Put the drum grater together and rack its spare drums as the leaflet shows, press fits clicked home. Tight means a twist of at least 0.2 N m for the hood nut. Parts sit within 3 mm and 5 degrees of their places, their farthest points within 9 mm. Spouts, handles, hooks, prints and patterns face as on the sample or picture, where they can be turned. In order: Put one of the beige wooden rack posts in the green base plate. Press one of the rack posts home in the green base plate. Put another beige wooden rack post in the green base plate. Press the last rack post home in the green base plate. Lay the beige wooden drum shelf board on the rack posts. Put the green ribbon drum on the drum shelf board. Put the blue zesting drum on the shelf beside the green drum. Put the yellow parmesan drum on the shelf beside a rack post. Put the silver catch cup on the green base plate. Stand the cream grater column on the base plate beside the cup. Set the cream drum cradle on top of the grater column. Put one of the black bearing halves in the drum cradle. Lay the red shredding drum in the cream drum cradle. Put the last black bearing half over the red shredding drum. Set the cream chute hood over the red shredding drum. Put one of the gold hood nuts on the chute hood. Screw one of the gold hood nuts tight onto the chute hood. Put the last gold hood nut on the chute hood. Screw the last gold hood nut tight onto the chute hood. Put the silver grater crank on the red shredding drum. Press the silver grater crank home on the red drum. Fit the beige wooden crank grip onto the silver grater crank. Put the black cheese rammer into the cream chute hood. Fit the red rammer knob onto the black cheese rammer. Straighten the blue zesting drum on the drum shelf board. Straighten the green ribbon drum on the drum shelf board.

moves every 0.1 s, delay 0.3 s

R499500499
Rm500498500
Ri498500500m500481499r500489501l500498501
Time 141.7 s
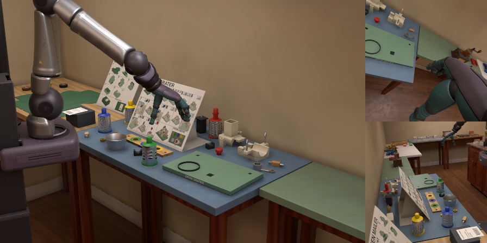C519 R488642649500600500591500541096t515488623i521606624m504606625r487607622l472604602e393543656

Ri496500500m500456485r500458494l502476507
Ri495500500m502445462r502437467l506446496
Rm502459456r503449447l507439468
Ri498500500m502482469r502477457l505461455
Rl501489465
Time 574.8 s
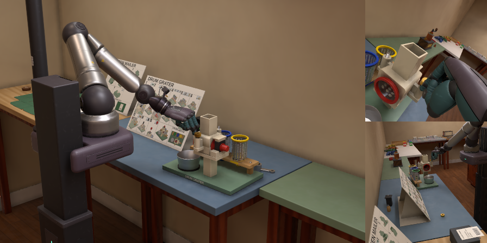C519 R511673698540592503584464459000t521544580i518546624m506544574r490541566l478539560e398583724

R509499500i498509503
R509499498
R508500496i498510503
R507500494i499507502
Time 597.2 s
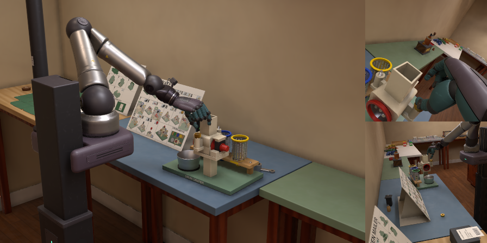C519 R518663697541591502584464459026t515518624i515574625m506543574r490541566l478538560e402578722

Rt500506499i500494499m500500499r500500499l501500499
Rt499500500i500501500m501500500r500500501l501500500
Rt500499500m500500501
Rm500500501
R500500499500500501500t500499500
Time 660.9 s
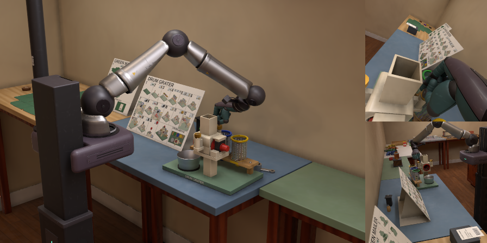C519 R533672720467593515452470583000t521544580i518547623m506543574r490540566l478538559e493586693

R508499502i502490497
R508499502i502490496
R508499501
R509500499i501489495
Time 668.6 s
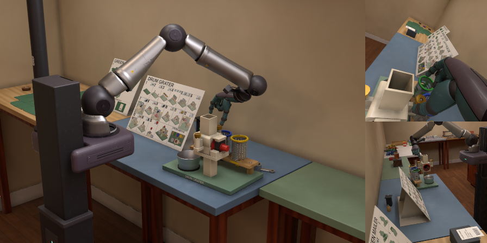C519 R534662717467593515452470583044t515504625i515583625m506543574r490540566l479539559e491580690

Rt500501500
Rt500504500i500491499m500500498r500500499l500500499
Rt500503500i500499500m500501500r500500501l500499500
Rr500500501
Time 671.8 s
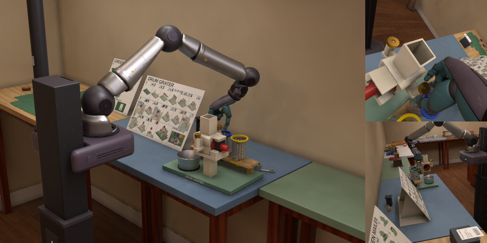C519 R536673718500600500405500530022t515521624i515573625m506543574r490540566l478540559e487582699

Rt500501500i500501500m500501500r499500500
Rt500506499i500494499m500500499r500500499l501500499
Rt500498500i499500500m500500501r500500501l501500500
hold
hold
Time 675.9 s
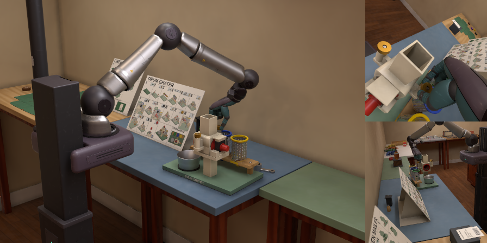C519 R536673717499600499414500552006t518533623i516563624m506545563r490543556l478542551e486579697

R502498505501505499500
R502498505501504499500
R502498505501504499500
R502498505501504499500
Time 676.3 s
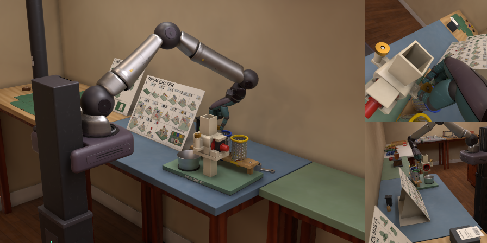C519 R536673717499600499416500555006t517533623i516563624m506545563r490543556l478542551e486579696

R502498505501504499500
R502498505501504499500e498500503
R502498505501505499500
R502498505501507499500
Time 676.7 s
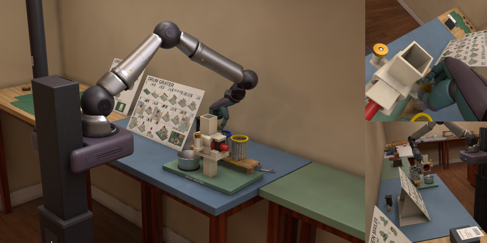C519 R536673717499600499419500558006t516533623i516563624m506545563r490543556l478542551e486578696

R502498505501509499500
R503498505501510499500
R503498505501511499500
R503498505501511499500
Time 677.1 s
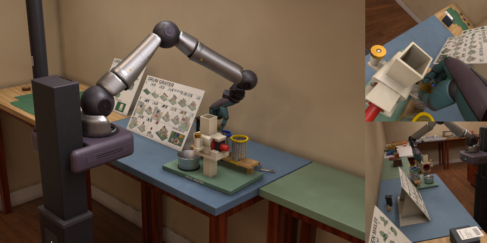C519 R535673717499600499422500563006t515533623i516562624m506545563r490543556l478542551e485578696

R503498505501512499500
R503498505501512499500
R503498505501511499500t506531485
R504498505501509499500
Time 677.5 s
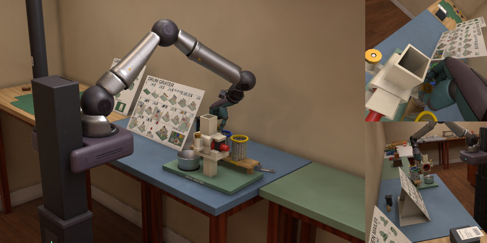C519 R535674717499600499430500571006t514533623i517562624m506545563r490543556l478542551e484576696

R504498505501507499500
R504498505501506499500
R504498505501505498500
R505498505501505498500
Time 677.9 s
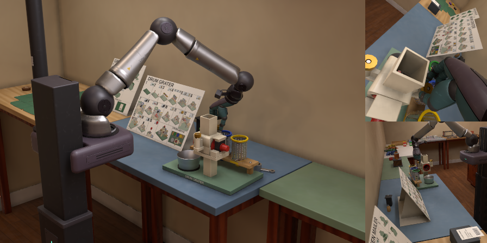C519 R535674717499600499437500578006t514532623i517561624m506545563r490543556l478542551e483575695

R507497504500505498500
R509497501500507498500t496515493i505474486
R509497499500509499500
R509497498501510499500
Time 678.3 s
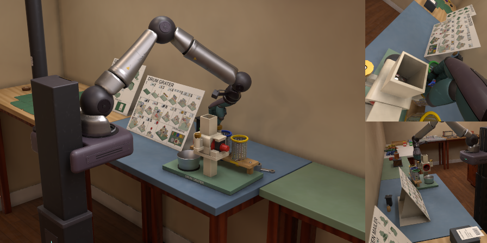C519 R534674719499600500441500581000t524552615i517552621m506545563r490543556l478542551e482574695

R510498498500511498500
R510498498500512498500e495496501
R510498499500512498500
hold
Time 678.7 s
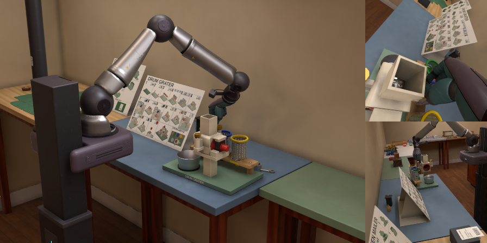C519 R534674719498600500449500586000t526554616i517553622m506545563r490543556l478542551e481572695

hold
hold
R502500499500500500500
Rt494510493i505476486
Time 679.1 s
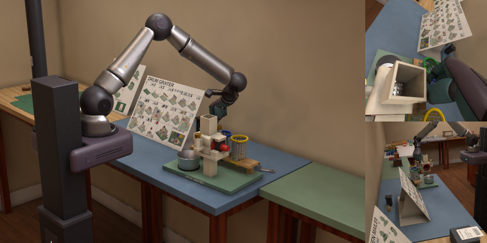C519 R533674719499600499457500590000t526554616i517553622m506545563r490543556l478542551e479571695

R502500499t495513492i505474485
Rt495513492i505475486
Rt495512492
Rt495511492i504478488m500500499
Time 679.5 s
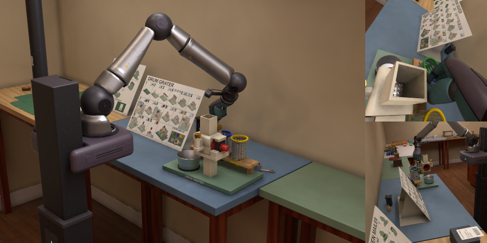C519 R533674719498600499457500590000t527553616i517551622m506545563r490543556l478542551e479571695

Rt494504496i502485493m500501497r500501498l500501498
Rt492497500i500492498
Rt491490504i497500502m500501497r500501498
Rt490484505i495508504r499501498l500500499
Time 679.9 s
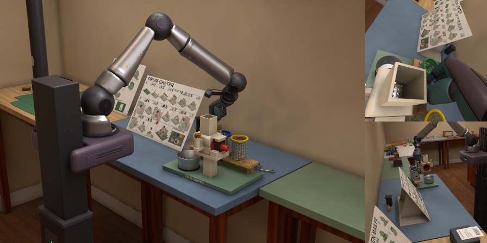C519 R533674719498600499457500590000t528553615i518550622m506546562r490543555l478542550e479571695

Rm500499503r500499501l500499502
Rt494494502i499500500m500498506r500498504l501498504
R500500499500500500500t497513496i503481491m500498506r500498505
Rt498526488i506468480
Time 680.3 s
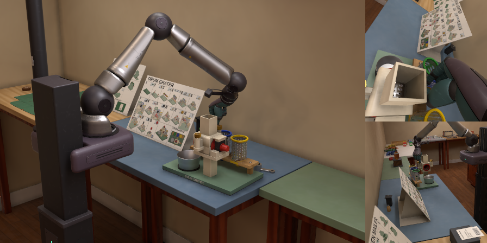C519 R533674719498600499457500590000t523540619i516557627m506546560r490544554l478543549e479571695

R500499499t498527487i506469480m500501500r500501500l501500500
Rt498523488m500501498r500501498l500501499
Rt497521489i505474483
Rt496521489i505473483l500500499
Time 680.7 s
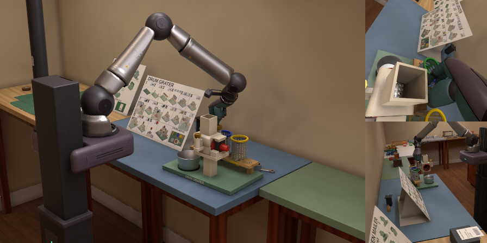C519 R533674719498600499457500590000t524547618i517551623m507544565r490542558l478541553e479571695

R499499499t496521488m500500499l500500499
Ri505473483
R500499499t497520487i505474483
Rt497519487i505474484r500501499
R499499499i504475484
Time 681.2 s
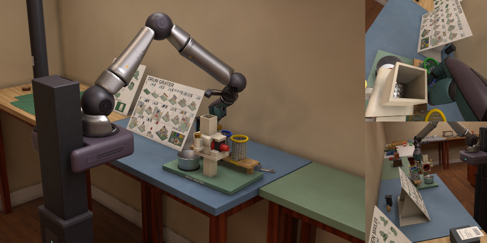C519 R533674719498600499457500590000t525549618i517551623m507545563r490543556l478542551e479570695

Rt497518487
Rt497517487
Rt497517487i503477485
Rt497517487
R501500499t498513490i501482490m500500501r500499501l500500501
R504499498t496496499i497500500m500499505r500498503
Rt494476503i495520506m500499506r500497508l501499504
R503499498t493472504i494528506m500498508r500499505l501498505
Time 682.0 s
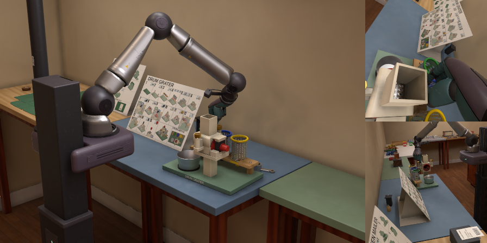C519 R533674719498600499457500590000t527547616i519549622m507545563r490543556l478542551e478570695

R503500499t493477505i495528504m500498505r500499503
Rt493484504i497513501m500499504r500500502
Rt496496503i499503500l500500502
Rt498501502m500501502r500500502
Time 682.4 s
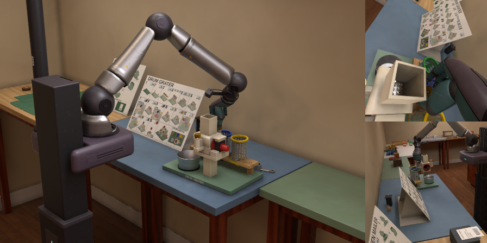C519 R534674719498600499457500590022t520522620i513575628m507543572r490541562l478540556e479571695

Rr500500502l500500502
Rt500503501r500500502
hold
Rt500502500
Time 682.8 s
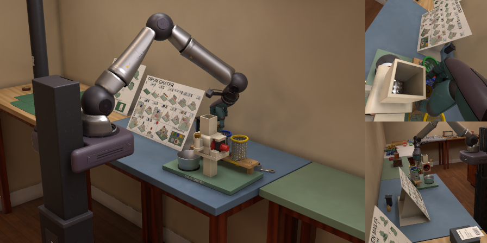C519 R534674719498600499457500590027t516518623i513578629m507543574r490540565l478540558e479571695

Rl501499501
Rt499501500
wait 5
Rt500501501
R500499499500497500500
R500499499500492499500
R501499499500486499500
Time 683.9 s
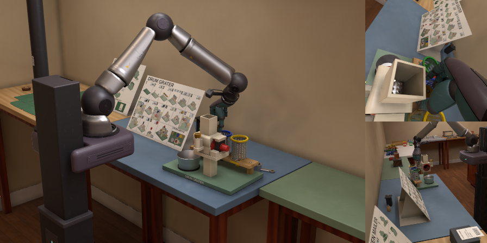C519 R534674719498600499457500590025t515521624i513578629m507543574r490540566l479539560e479571695

R501499499501482499500
R502499499501479500500
R502499499501478500500
R502499499500478500500
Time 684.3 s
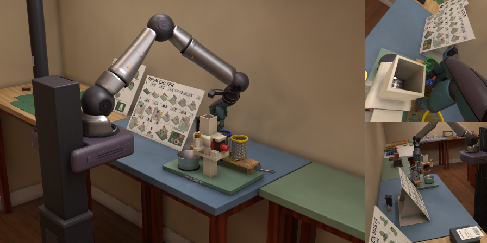C519 R534674719499600499446500584024t515522625i513578629m507543574r490540566l479539560e481572695

R502499499500478500500e508514506
R502499499500478500500
R502499499500478500500
R502499499500478499500
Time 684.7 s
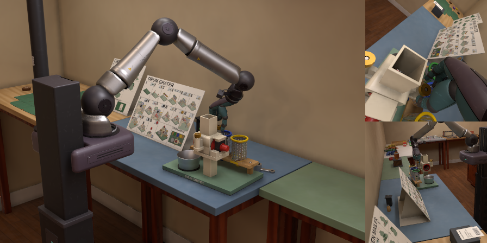C519 R535674719499600500427500569024t515522625i513578629m507543574r490540566l479539560e484576696

R502498499501478499500
R502499499501478499500
R502499498500480500500
R501499498500484500500
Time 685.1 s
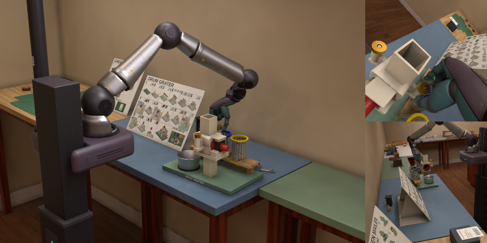C519 R536673719500600500412500548024t515522625i513578629m507543574r490540566l479539560e486580697

hold
hold
hold
hold
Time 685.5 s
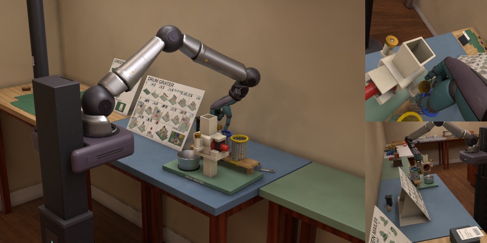C519 R537673718500600500405500530024t515522625i513578629m507543574r490540566l479539560e488582698

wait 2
Rt500502500i499508499
R498499500t500505500i500522496
hold
Rt499505500i500513498
Rt499504500i500502500
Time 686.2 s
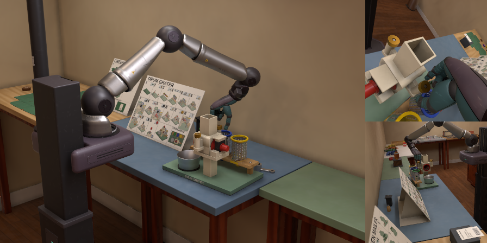C519 R537673718500600500404500529025t515523625i512582628m507543574r490540566l479539560e488582698

Rt500504500i501498501
R499500499500503500500t500504500
R499500499500507500500t500499500i501500500e499500502
R499499499500510500500i501500500
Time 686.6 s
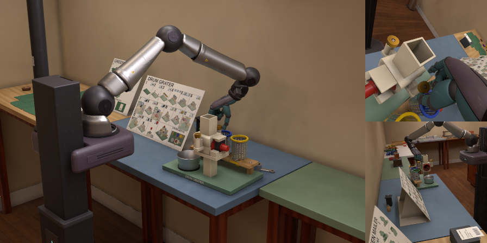C519 R537673719500600500404500529028t515529625i513599625m507543574r490540566l479539560e487582698

R499499499500510500500i501501500
R499499499500511500500t502509497i501493502m500500499r500500499l500500499
R499500498500511500500t503523492i501478503m500500497r500500497l500500498
R499500499500511500500t504534485i502463500l501500497
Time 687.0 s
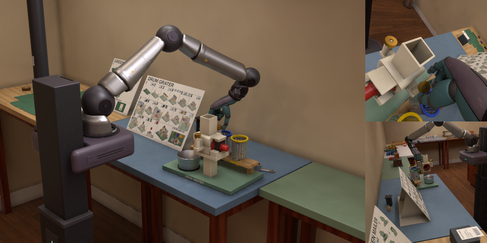C519 R537673719500600500407500536028t514528625i514598626m507543574r490540566l479539560e487581698

R498499499500510500500t505534483i502465497m500500497r500500497
R495498501500510500500t505532485i502475495m500500497r500500497l501501497
R495497501500510500500t508545483i505465483m500500497
R495497502501511500500t508547481i505466483m500500497r500500497l500500498
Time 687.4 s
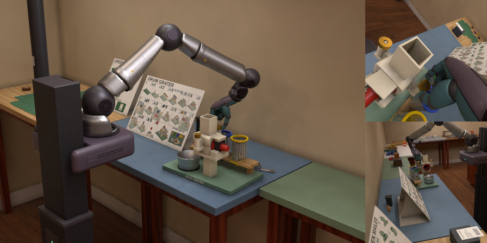C519 R538674718500600500412501548006t513537622i515572628m507544571r490540563l479539557e487580697

R495498501501511501500t510548479m500500497r500500497l500500498
R495498498500510501500t515548476i504471487m500500497l500500498
R495498498500510501500t518546476m500500497r500501497l500501498
R496497498500510500500t521545476m500500497
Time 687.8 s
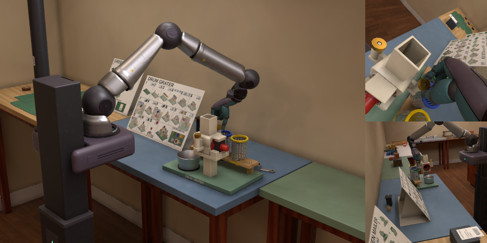C519 R538674719501600500419501558000t507541625i517568625m507544568r491540560l479539554e486578696

R495497498500510500500
R495497498500510500500t523544476m500500497r499501499l500501499
R495497498500510500500
R495498498500510500500t525544476r499501499e495495502
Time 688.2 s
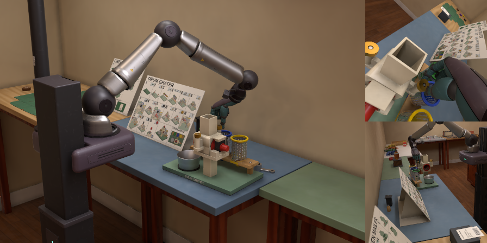C519 R538674719500600500426500567000t503545624i522567625m506546566r491541557l479540552e485577695

R495497497500510500500e494495502
R495497497500510500500t526543475i498472488m500499498r500501499
R494498497500511500500
R494498497500511499500
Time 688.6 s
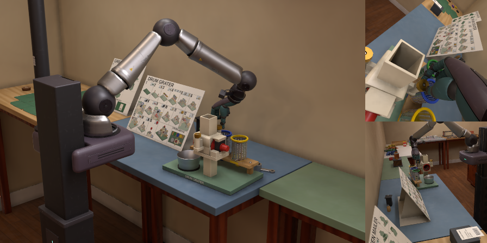C519 R538674719500600500435500576000t504546623i522567625m506547565r490542556l478541551e484575695

R493499495499511500500t514534481i502474488m500498499r500501500
R497500492499510499500t508523485m500498500
R502500493500511499500
R503501494500511500500t505491504i499506502m500494509r500497510l501498508
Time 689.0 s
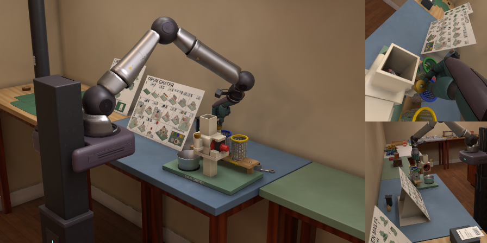C519 R536673720500600500444499583000t512561619i519559623m506549565r490542556l478541551e481573695

R503501494500511500500t507505498i501492498m500494507r500497508l501498507
R504501493499511500500t509518491i504480492m500495504r500499504l500499503
R504501493499511499500t510525485i504474487m501498501r500500497l500500498
R503501492499511499500m501499500r500500497
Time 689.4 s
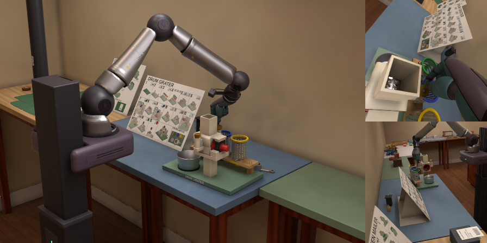C519 R535673720500600501454499589000t509560619i516558622m506547566r490541561l479540555e480571694

R503501492499511499500t506499501i500498500m500496507r500500503l500500503
R503501492499511500500t507512494i501486494m500495505r500500502l500500501
R503501492500511499500t509524485i504474486m500496502r500501499l500501499
Rt509524485m500498501r500500497l501501498
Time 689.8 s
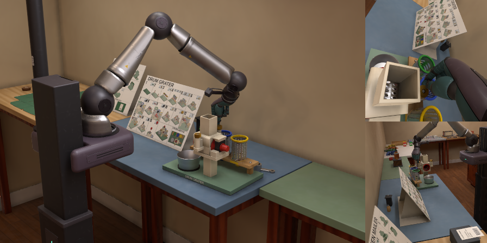C519 R536673720500600500465499594000t511560619i518556623m506549566r490540561l479539555e478569694

R503501492499505499500i504473485m500499500r500500497l501501498
R504501492t504492504i498504502m500495508r500499505l500499504
R504501492499501500500t506506498i501491497m501495506r500500503l500499503
Rt508519489i503478489m501495503r500501500l501500500
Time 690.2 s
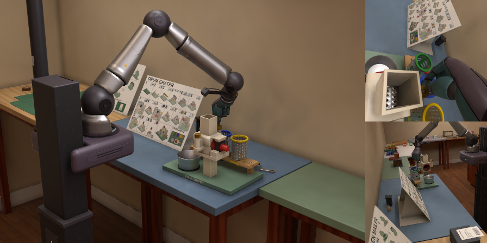C519 R535673720500600501475499597000t511560619i517556623m506549566r490541561l479540555e477568693

Rt509525484i505472484m500498501r500500497
R503502491m500499500r500500497
Rm500499500r500500497l500500498
Rl500500498
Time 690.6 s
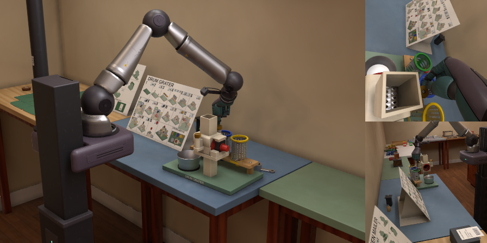C519 R536673721500600501476499597000t511560619i518556623m506547567r490541563l479540557e477568693

Rr500500497l500500498
Rl500501498
Rr499501498l500501498
R500499498500500500500l500501498
Rr500501499
Rr500501499l500501499
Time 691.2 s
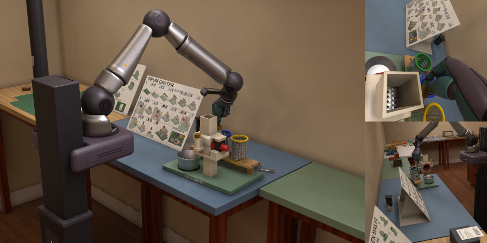C519 R535673721499600501476499597000t509560619i518555623m506549566r490541558l479541553e477568693

hold
R500499499500500500500r500501499
Rr500501499
R500499498t510524484i505476487m500499500
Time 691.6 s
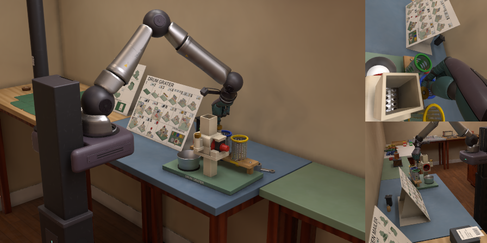C519 R535673721499600501476499597000t509560619i518553622m506549566r490542556l478542551e477568693

Rt509524483
Ri506478488
R500499499500500500500t509524483i507478488
Rt509523483i508479489
Rt508523483
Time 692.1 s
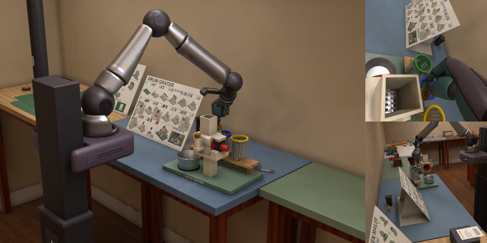C519 R535673722499600501476499597000t508560618i517551622m505549565r490543556l478542551e477568693

Ri509480490m500499500
Rt507522483m500501500
R503500494500500499500t505516487i506483493m500499501r500500501
R505501489499500498500t501493497i506501503m500500502r500498503l501498503
R506501487t499469502i504519507m500499506r500498506l500499505
R506501488t502463503i504523506m500496508l501498507
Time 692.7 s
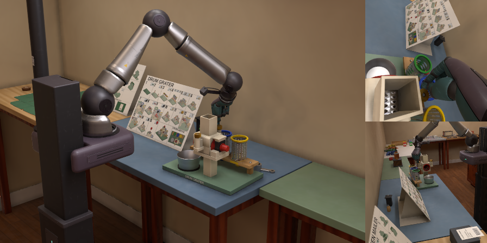C519 R535673722498600501476499597000t508560617i517549622m505550565r490543556l478542551e477568694

Rt500461506i500521503m500497507l500499505
Rt503459509i499508500r500500502l501499503
Rt506455511i498501499m501499502r500500502l500500502
R502500486t509453512r500500502l500500501
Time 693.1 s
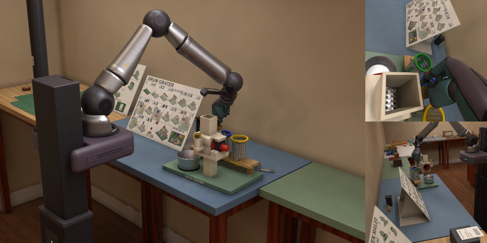C519 R536673722500600501475499597000t509551611i521569629m505546571r490541562l479540557e477568693

Rt512451511i498499499r500500502
Rt516451508i498500499m500499500r500500502
Rt521461503i498500499
Rt500507501i498500499
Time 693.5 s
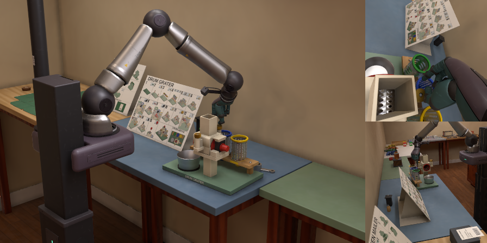C519 R537672723501600501475499597004t506540615i519573628m506545574r490541564l478539559e477567693

Rt492523502i498500499
Rt490524501i499500499
Rt494518499i499500499
Rt497512499
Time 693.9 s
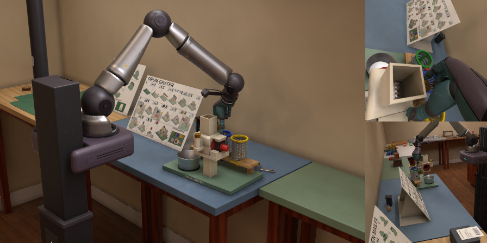C519 R537673718500600500476500597042t522502624i517572627m506544574r490541566l478539559e477568692

Rt500503500
Ri499500500
hold
Rt501499500
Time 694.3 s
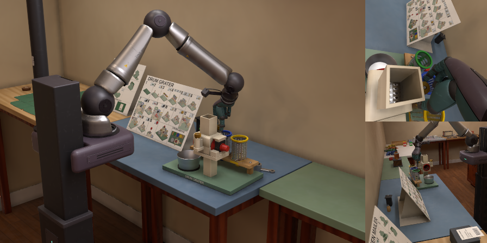C519 R537673719500600500476500597020t514523624i516572626m506544574r490541566l478539559e477568693

R499499499500497500500
R499499500500491500500
R499499500500485500500
R500500499500480500500
R500500498500477500500
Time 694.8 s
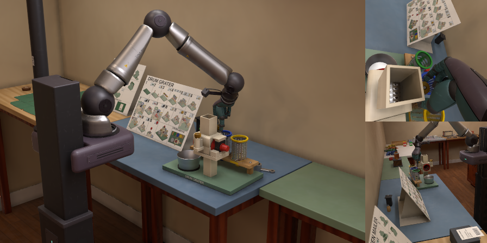C519 R536673719500600500473500596021t515522624i515572626m506544574r490541566l478539559e478568693

R500500498500476500500
R500500498499476500500e510514506
R500499498499476500500
R500499498499476500500
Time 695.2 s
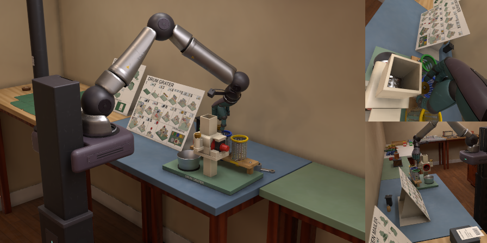C519 R536673719500600500451500587021t515522624i515572626m506544574r490541566l478539559e481572693

R500499497500476500500
R500500497500477500500
R500500497500477500500
R500500497500477500500
